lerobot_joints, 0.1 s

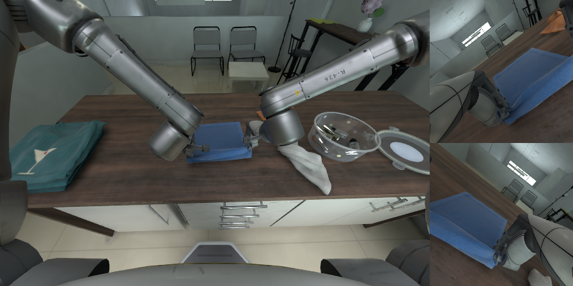R joints 111 57 -114 131 -132 57 -71, 512 -137 937, 6 3 -100, 99 10 6, 0, tips 16 36 133, 24 50 134, 5 51 135, -11 51 132. L joints 118 40 -119 132 -130 64 -46, 485 93 925, 7 -3 -100, -100 -4 -7, 0, tips 16 -35 134, 24 -51 134, 8 -53 136, -11 -51 132. Torso joints 683. Base. Head 0 49. Camera 134 -1 1379, 66 0 -75, 0 -100 0
{"right_j1.pos": 111.0, "right_j2.pos": 57.4, "right_j3.pos": -113.6, "right_j4.pos": 131.1, "right_j5.pos": -132.2, "right_j6.pos": 57.3, "right_j7.pos": -70.8, "right_grip.pos": 0, "right_thumb_x.pos": 16.2, "right_thumb_y.pos": 35.6, "right_thumb_z.pos": 133.5, "right_index_x.pos": 24.3, "right_index_y.pos": 50.1, "right_index_z.pos": 134.3, "right_middle_x.pos": 5.5, "right_middle_y.pos": 50.6, "right_middle_z.pos": 135.0, "right_ring_x.pos": -11.3, "right_ring_y.pos": 51.1, "right_ring_z.pos": 131.6, "left_j1.pos": 118.2, "left_j2.pos": 40.2, "left_j3.pos": -118.6, "left_j4.pos": 132.2, "left_j5.pos": -130.0, "left_j6.pos": 63.9, "left_j7.pos": -46.4, "left_grip.pos": 0, "left_thumb_x.pos": 16.0, "left_thumb_y.pos": -35.0, "left_thumb_z.pos": 133.7, "left_index_x.pos": 24.3, "left_index_y.pos": -50.5, "left_index_z.pos": 134.5, "left_middle_x.pos": 7.7, "left_middle_y.pos": -52.5, "left_middle_z.pos": 136.1, "left_ring_x.pos": -11.0, "left_ring_y.pos": -51.5, "left_ring_z.pos": 131.6, "t1.pos": 682.9, "forward.pos": 0.0, "left.pos": 0.0, "turn_left.pos": 0.0, "pan.pos": 0.0, "tilt.pos": 48.7}

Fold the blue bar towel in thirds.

{"right_j1.pos": 110.8, "right_j2.pos": 56.3, "right_j3.pos": -114.9, "right_j4.pos": 126.7, "right_j5.pos": -130.4, "right_j6.pos": 53.6, "right_j7.pos": -73.4, "right_grip.pos": 0, "right_thumb_x.pos": 21.1, "right_thumb_y.pos": 76.1, "right_thumb_z.pos": 113.4, "right_index_x.pos": 18.0, "right_index_y.pos": 28.6, "right_index_z.pos": 122.2, "right_middle_x.pos": 5.5, "right_middle_y.pos": 39.0, "right_middle_z.pos": 127.4, "right_ring_x.pos": -11.3, "right_ring_y.pos": 51.0, "right_ring_z.pos": 131.6, "left_j1.pos": 117.9, "left_j2.pos": 40.9, "left_j3.pos": -119.8, "left_j4.pos": 128.9, "left_j5.pos": -128.9, "left_j6.pos": 60.3, "left_j7.pos": -49.7, "left_grip.pos": 0, "left_thumb_x.pos": 20.9, "left_thumb_y.pos": -76.3, "left_thumb_z.pos": 113.6, "left_index_x.pos": 18.2, "left_index_y.pos": -28.7, "left_index_z.pos": 122.2, "left_middle_x.pos": 5.5, "left_middle_y.pos": -39.1, "left_middle_z.pos": 128.2, "left_ring_x.pos": -11.0, "left_ring_y.pos": -51.6, "left_ring_z.pos": 131.6, "t1.pos": 682.3, "forward.pos": 0.1, "left.pos": 0.0, "turn_left.pos": 0.0, "pan.pos": 0.1, "tilt.pos": 48.6}
